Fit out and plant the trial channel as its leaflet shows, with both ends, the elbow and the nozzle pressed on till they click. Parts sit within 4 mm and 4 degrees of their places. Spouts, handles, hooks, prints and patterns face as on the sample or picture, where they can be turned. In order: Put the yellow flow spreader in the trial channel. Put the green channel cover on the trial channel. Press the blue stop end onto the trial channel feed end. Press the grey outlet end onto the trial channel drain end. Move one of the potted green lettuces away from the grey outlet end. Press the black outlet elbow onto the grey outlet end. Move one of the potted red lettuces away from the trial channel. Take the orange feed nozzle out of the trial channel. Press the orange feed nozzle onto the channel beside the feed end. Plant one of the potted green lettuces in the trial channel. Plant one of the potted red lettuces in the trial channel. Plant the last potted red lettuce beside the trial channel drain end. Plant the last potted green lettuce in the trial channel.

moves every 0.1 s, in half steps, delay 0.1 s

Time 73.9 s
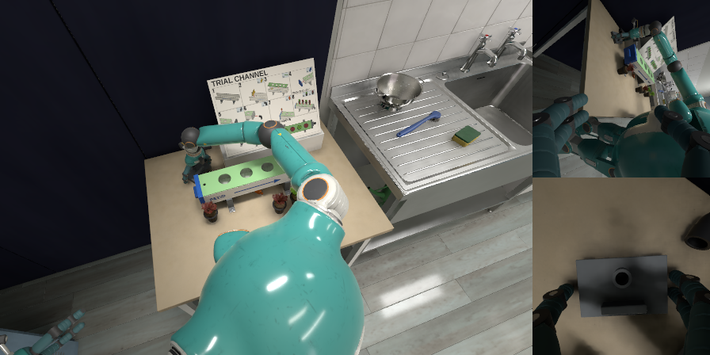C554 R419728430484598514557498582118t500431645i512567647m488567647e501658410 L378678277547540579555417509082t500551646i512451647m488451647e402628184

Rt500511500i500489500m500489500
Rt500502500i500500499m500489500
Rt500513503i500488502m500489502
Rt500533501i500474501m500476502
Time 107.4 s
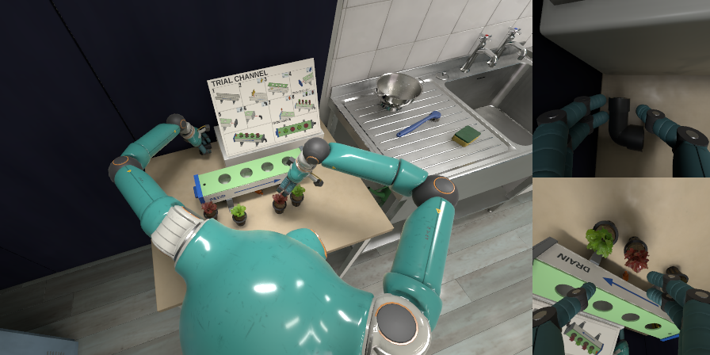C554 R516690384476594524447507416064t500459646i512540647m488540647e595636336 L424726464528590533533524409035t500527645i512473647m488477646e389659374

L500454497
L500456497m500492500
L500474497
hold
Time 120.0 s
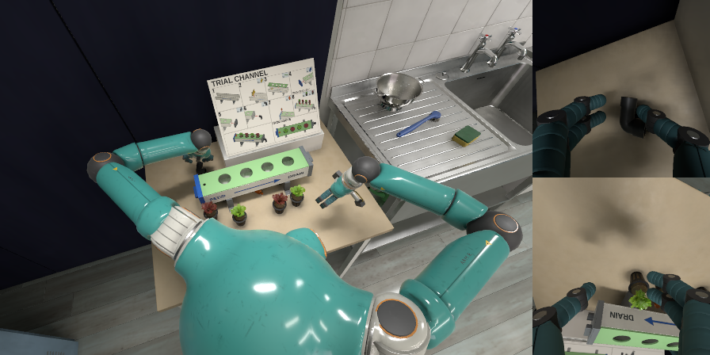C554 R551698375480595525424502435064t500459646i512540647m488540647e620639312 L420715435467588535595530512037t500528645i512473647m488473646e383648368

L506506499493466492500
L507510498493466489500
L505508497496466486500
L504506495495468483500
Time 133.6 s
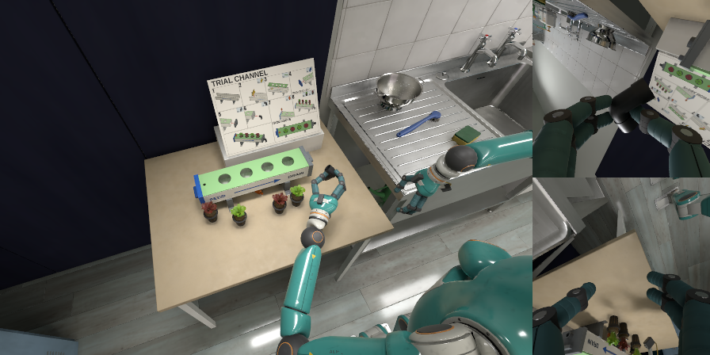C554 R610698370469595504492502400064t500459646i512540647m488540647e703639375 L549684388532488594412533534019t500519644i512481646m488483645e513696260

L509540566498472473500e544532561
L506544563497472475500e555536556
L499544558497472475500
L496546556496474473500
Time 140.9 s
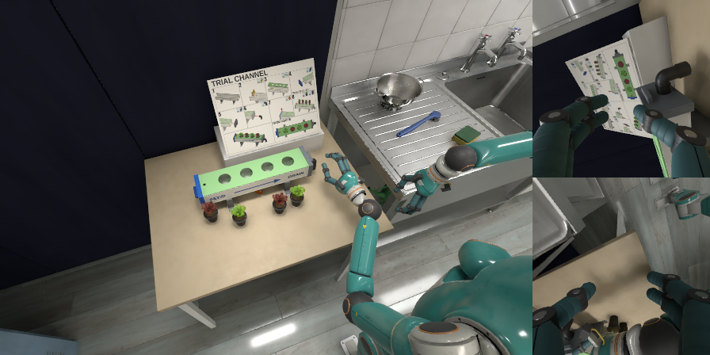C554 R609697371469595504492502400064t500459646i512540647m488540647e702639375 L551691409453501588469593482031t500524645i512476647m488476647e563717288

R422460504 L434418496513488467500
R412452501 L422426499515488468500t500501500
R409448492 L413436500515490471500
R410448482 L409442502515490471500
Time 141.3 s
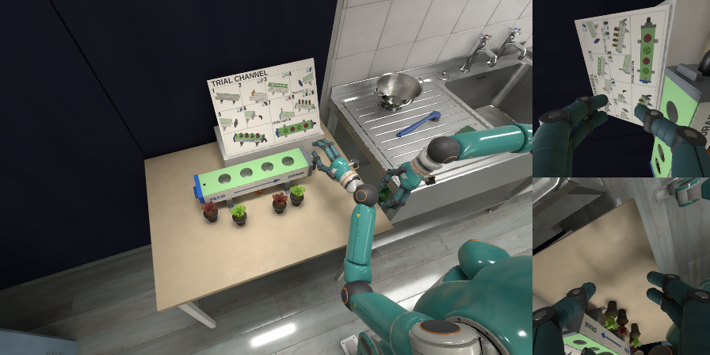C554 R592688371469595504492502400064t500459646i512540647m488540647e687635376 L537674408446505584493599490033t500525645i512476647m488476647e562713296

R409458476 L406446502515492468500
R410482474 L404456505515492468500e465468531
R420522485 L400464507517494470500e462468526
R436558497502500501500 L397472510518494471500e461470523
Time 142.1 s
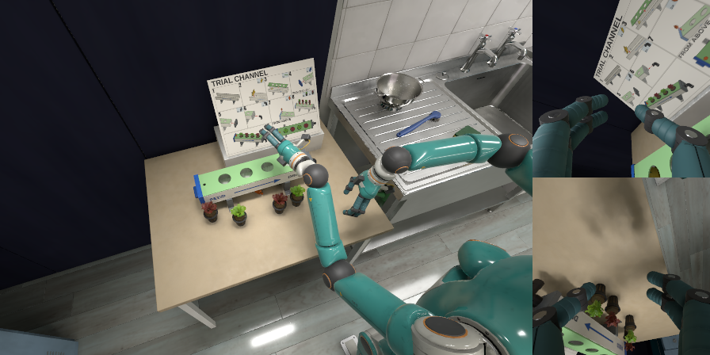C554 R564694367469595505493502400064t500459646i512540647m488540647e657638370 L494659412442510581537592515033t500526645i512476647m488476647e548701307

L468496502505500494500
hold
L500500500
hold
hold
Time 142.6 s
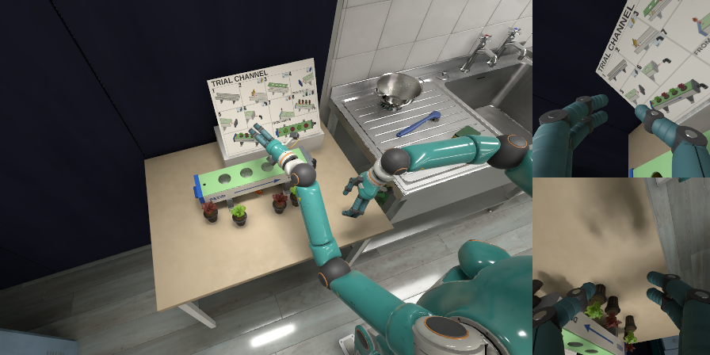C554 R564695367468595505493503400064t500459646i512540647m488540647e657639370 L488659412443509582541589519033t500526645i512476647m488476647e544698308

B502503500
B507509500
B512516501
B516522501
B519527501
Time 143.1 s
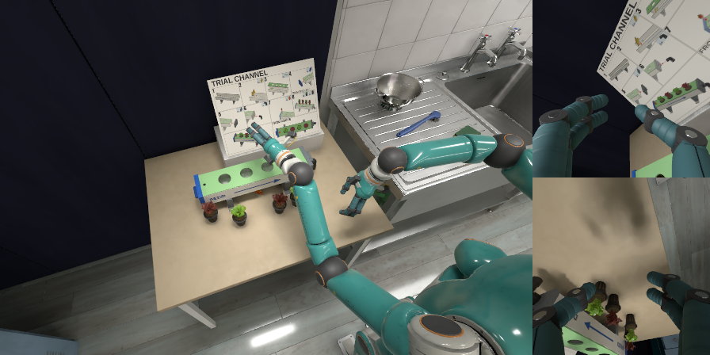C554 R560694368468595505493503400064t500459646i512540647m488540647e652638371 L485658413443509582541589519033t500526645i512476647m488476647e540698309

B522531501
B524533501
B525535501
B525534501
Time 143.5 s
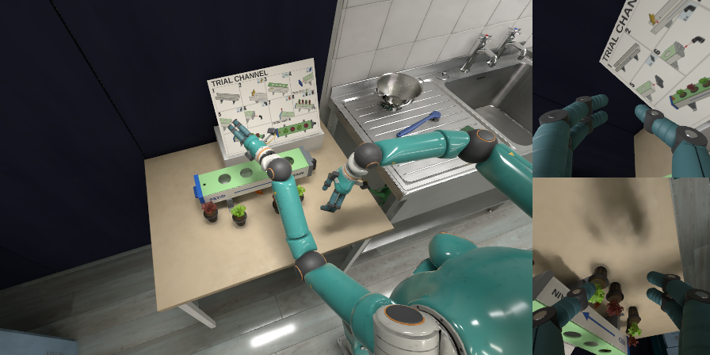C554 R544694373468595505493503400064t500459646i512540647m488540647e637639376 L469658418443509581541589519033t500526645i512476647m488476647e525698314

B523533501
B521530501
B519526500
B516521500
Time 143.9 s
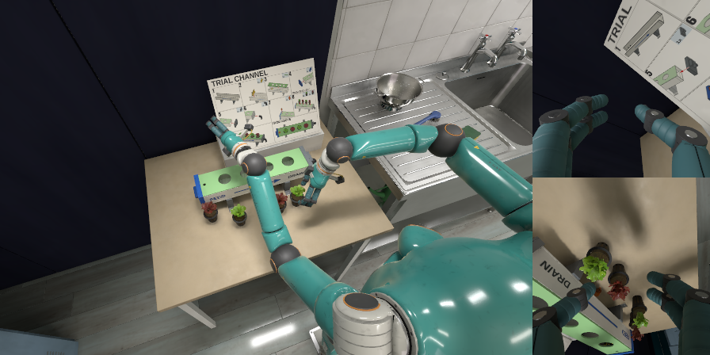C554 R526695378468595505493503400064t500459646i512540647m488540647e619639381 L451659423442509581541589519033t500526645i512476647m488476647e508698319

B511515501
B506509501
hold
hold
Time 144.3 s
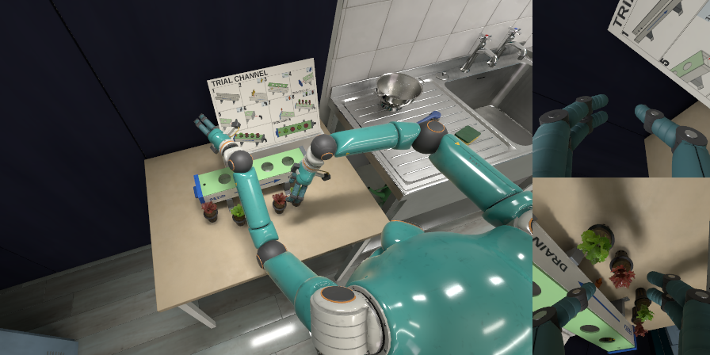C554 R518695381469595504493503400064t500459646i512540647m488540647e611639384 L442659426442509581541589519033t500526645i512476647m488476647e499698321

hold
hold
hold
hold
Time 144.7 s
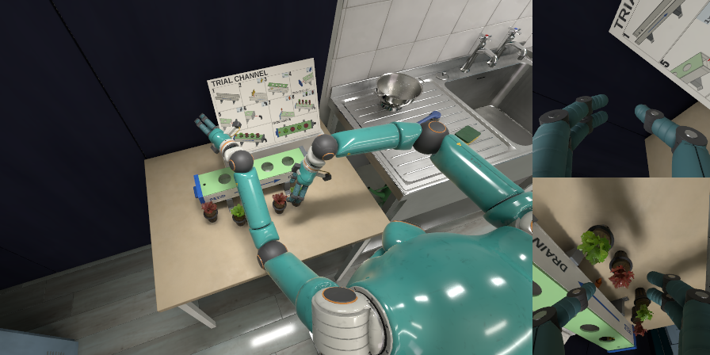C554 R518695381468595505493503400064t500459646i512540647m488540647e611639384 L443659425442509581541589519033t500526645i512476647m488476647e499698321

hold
R494518501
R488536503
R486542504
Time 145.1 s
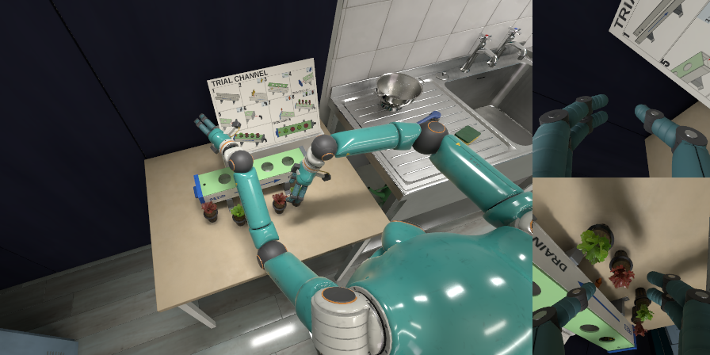C554 R518696381468595505493503400064t500459646i512540647m488540647e610639384 L443659425442509581541589519033t500526645i512476647m488476647e499698321

R489532504
R496518502
R500506500
hold
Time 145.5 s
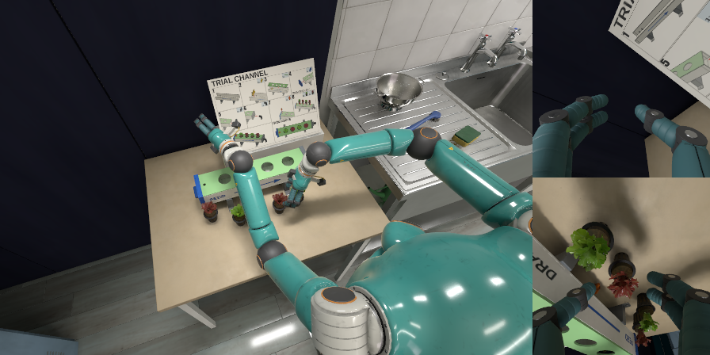C554 R515703382468595504494503400064t500459646i512540647m488540647e608643383 L443659425442509581541589519033t500526645i512476647m488476647e499698321

hold
R489518501
R477536500
R473548499
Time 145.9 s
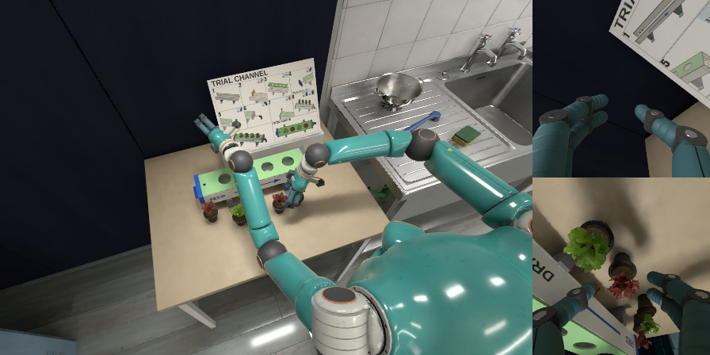C554 R514706382469595504493503400064t500459646i512540647m488540647e607644382 L443659425442509581541589519033t500526645i512476647m488476647e499698321

R474548500500500500500
R480544499
R486532502
R493516502
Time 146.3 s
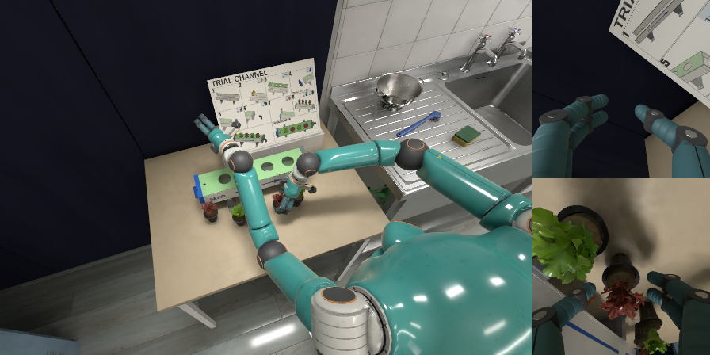C554 R509715382469595504494502400064t500459646i512540647m488540647e602650379 L442659425442509581541589519033t500526645i512476647m488476647e499698321

hold
hold
hold
Rt500508500i500492500m500492500
Rt500512500i500488500m500488500
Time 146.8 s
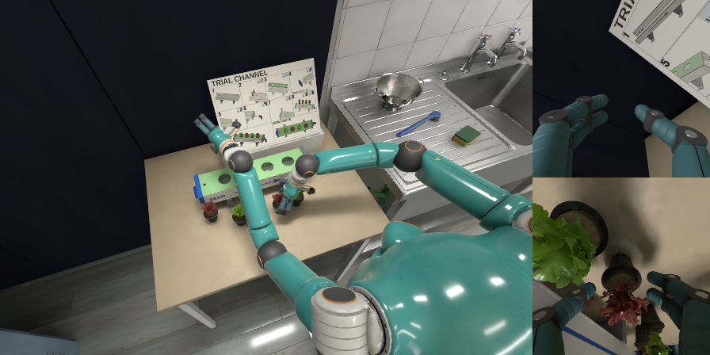C554 R509717382469595504494503400063t500459646i512540647m488540647e601651378 L443659425442509581541589519033t500526645i512476647m488476647e499698321

Rt500512500i500488500m500488500
Rt500512500i500487500m500487500
Rt500509500
Rt500504499i500497499m500497499
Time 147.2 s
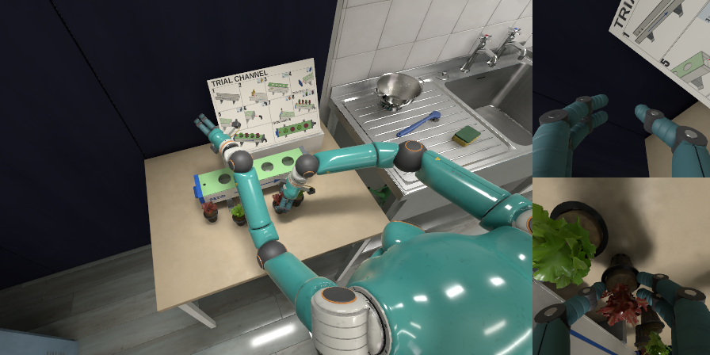C554 R509717382469595504494503400035t500473646i512527647m488525647e601651378 L443659425442509581541589519033t500526645i512476647m488476647e499698321

Ri500497498
Ri500496498
R498488499t500505499i500493499m500497500
R501466498t500506499
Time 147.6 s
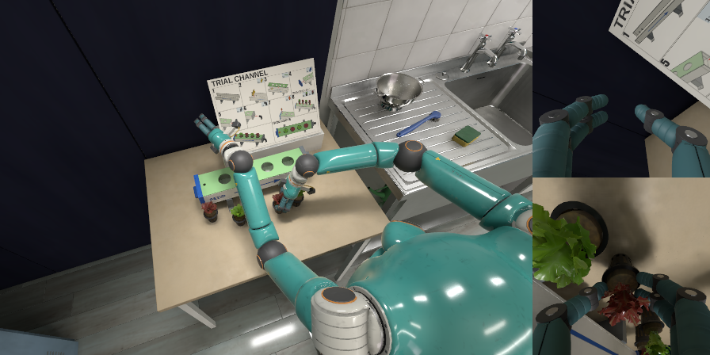C554 R509716382469595504494502400033t500475645i512526646m488524646e601651378 L443659425442509581541589519033t500526645i512476647m488476647e499698321

R515450484t500504500i500496500
R540446460498498499500t500503499
R564454449498498496500m500497499
R583462457498500496500
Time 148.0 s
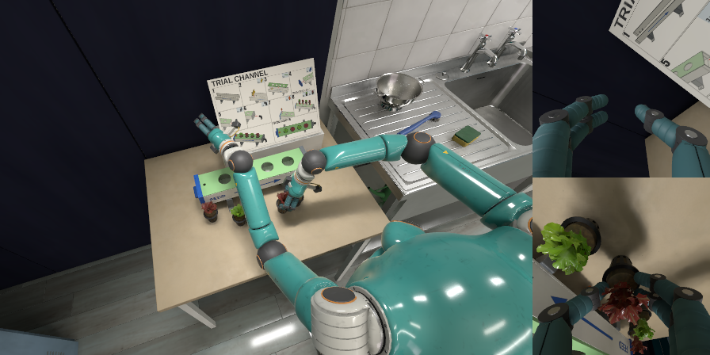C554 R514706376469595504494502400030t500476645i512524647m488523647e605646381 L442659425442509581541589519033t500526645i512476647m488476647e499698321

R594472478497500498500
R601478509497500498500
R598490540497500498500i500497499
R589504561498502496500
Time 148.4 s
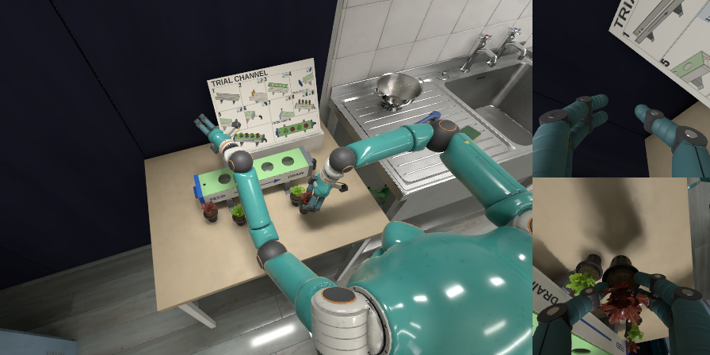C554 R534700374470595503494501400030t500476645i512524647m488523647e622641388 L443659425442509581541589519033t500526645i512476647m488476647e499698321

R577518574
R562530580501500496500
R543538571
R530540552502498497500
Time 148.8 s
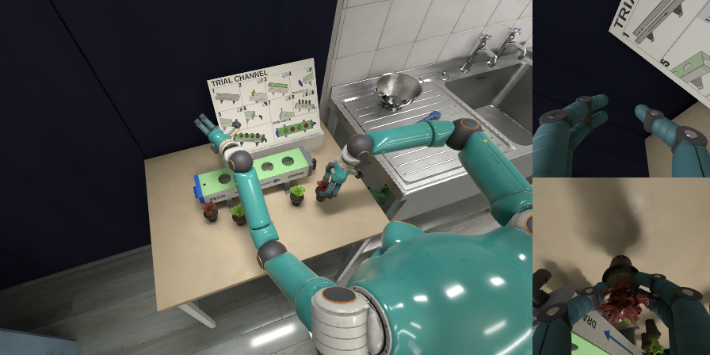C554 R550705390473596503493501400030t500476645i512524647m488523647e639643391 L443659425442509581541589519033t500526645i512476647m488476647e499698321

R519530531
R507514513
R500504503
hold
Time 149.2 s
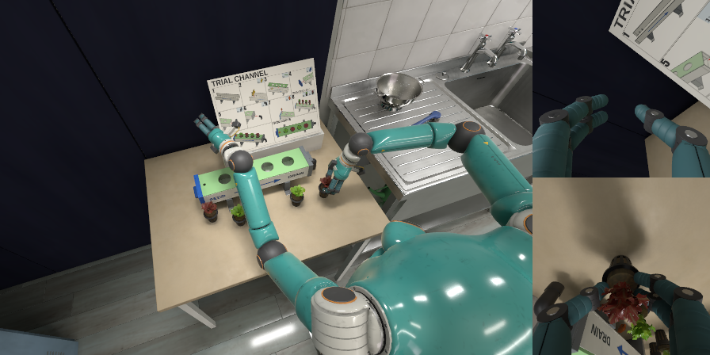C554 R554710395474596503494502400030t500476645i512524647m488523647e643646391 L443659425442509581541589519033t500526645i512476647m488476647e499698321

hold
R500512500
R499524502498500499500
R499526502
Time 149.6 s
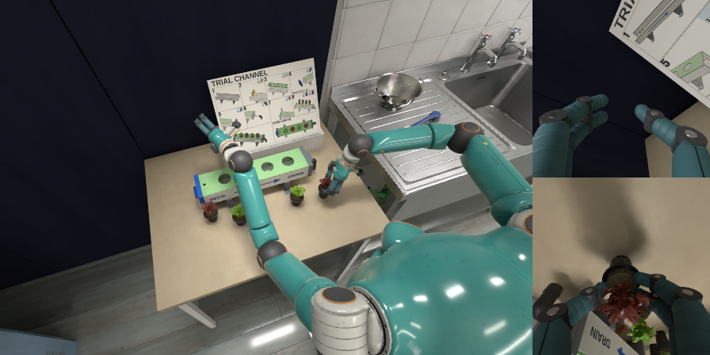C554 R554712395474597503494502400030t500476645i512524647m488523647e643646390 L443659425442509581541589519033t500526645i512476647m488476647e499698321

R498520499
R500514500
R500508500
hold
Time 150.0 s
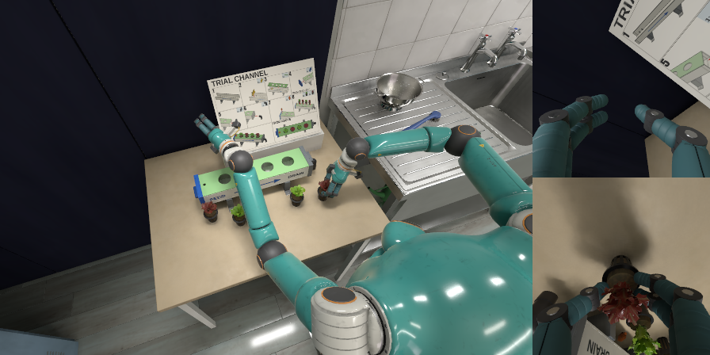C554 R553716396474597503494501400030t500476645i512524647m488523647e642649390 L443659425442509581541589519033t500526645i512476647m488476647e499698321

hold
Rt500502500i500498500m500498499 L510508478493498492500i500501499
R501500498t500501500i500499500m500499500 L522514453485496483500t500499500
Rt500499500i500501500m500501500 L531520435482492478500
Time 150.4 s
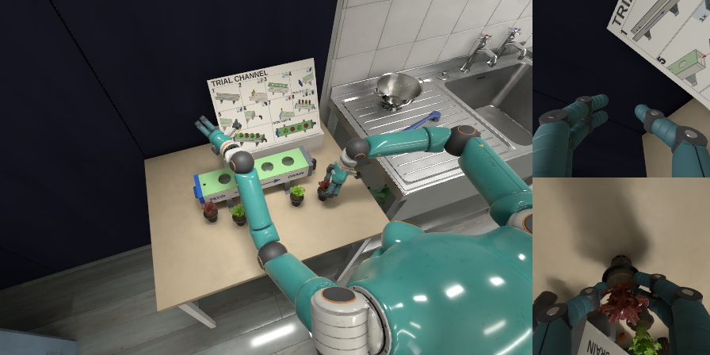C554 R553716396474597503494501400030t500476645i512524647m488523647e642649390 L444660422442514580544588516033t500526645i512476647m488476647e500699321

Rt500498500i500502500m500502500 L538524423482488475500
Rt500497500i500504500m500504500 L545528415482484475500
R502498501t500496500i500505500m500505500 L547530415482482478500
R513486500t500488500i500511500m500512500e512484502 L553530417485478480500
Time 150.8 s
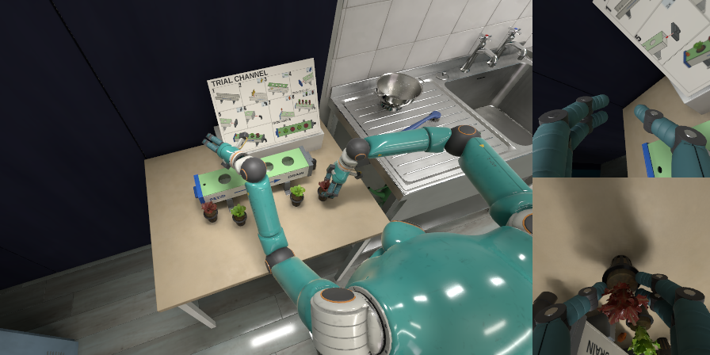C554 R553716395475597503494501400036t500473645i512526647m488526647e642649390 L453666405439535571558581510031t500525645i512477646m488476647e505703319

R524468499t500487500i500513500m500514500 L561528421489476481500e546520493
R534448499t500489500 L573524431494474482500e553518494
R543436501499502502500 L585524442497474485500
R558436511498510503500 L591526460502474488500
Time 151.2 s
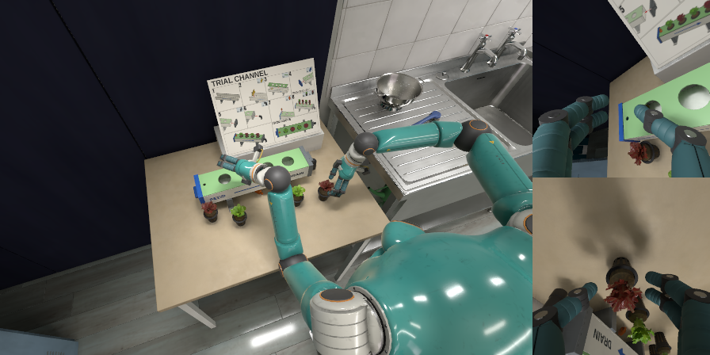C554 R559708395474597503494501400061t500460645i512539647m488539647e647644391 L467672388433547558566574515031t500525645i512477646m488476647e516708317

R572448522498516503500 L591538476504476488500
R580458531499522504500 L582558491510478487500
R585466535499524504500 L564578503514480488500e562532447
R584472536498524503500 L547592509519484489500e547534435
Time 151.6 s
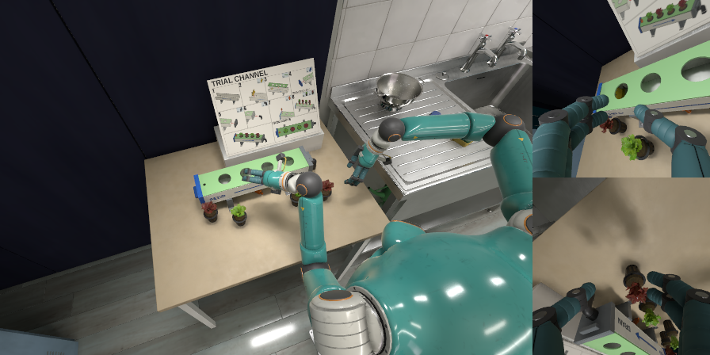C554 R575697400471596506480500402064t500459645i512540647m488540647e663638388 L485682384429550549568567531031t500525645i512477646m488476647e533713312

R584472536498524503500 L534598512524488489500e520534427
R579472535500524503500 L526598516529492490500e497534423
R576474533502524501500 L520598516532496489500e498528422
R563480527500518500500 L516592515533502488500e504524424
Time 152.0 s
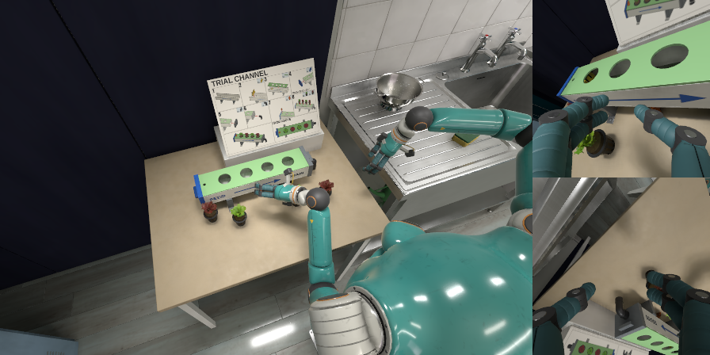C554 R593691408470595510463499407064t500459645i512540647m488540647e680633381 L492704387428546552569554548031t500525645i512477646m488476647e538720297

R545482521500510500500 L512582514536506487500e501518429
R524494512 L507576513534508489500
R507498503501502498500 L505562517532510492500
L499550517525508494500
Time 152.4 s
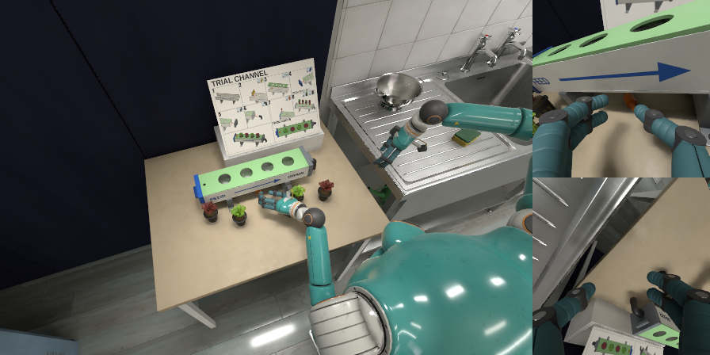C554 R602688411471595513457498410064t500459645i512540647m488540647e688630377 L495721390434537565575535556031t500525645i512477646m488476647e538724282

R500500500500500500500 L495538516517506495500
L496518512508504499500
hold
L500500500
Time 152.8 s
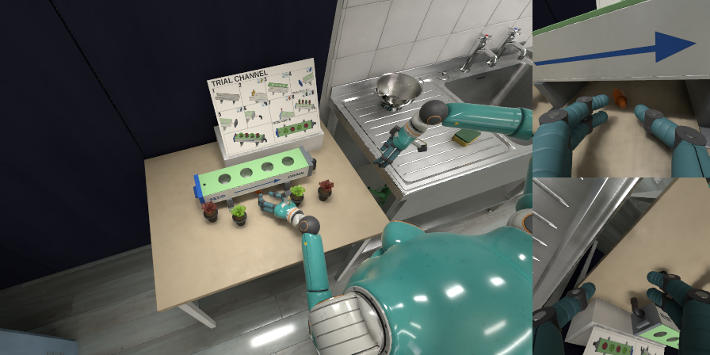C554 R602688411471595513456499410064t500459645i512540647m488540647e688630376 L494728393437531572578527556031t500525645i512477646m488476647e537725278

hold
L498500503
L481504521
L466508537e468496533
L464510538e467496535
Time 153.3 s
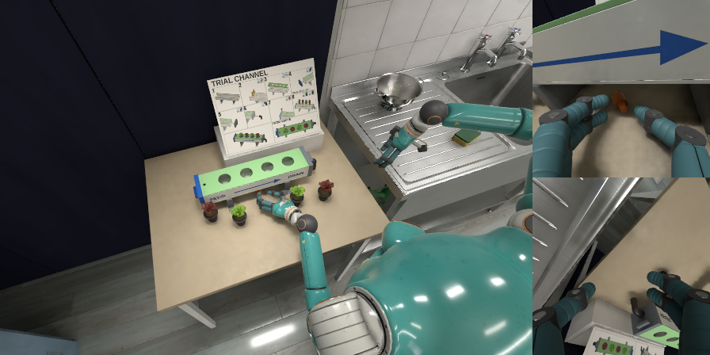C554 R602688411471595513456499410064t500459645i512540647m488540647e688630376 L491728396437531572578527556031t500525645i512477646m488476647e536725279

L471508530e476496530
L485504516
L495498506
hold
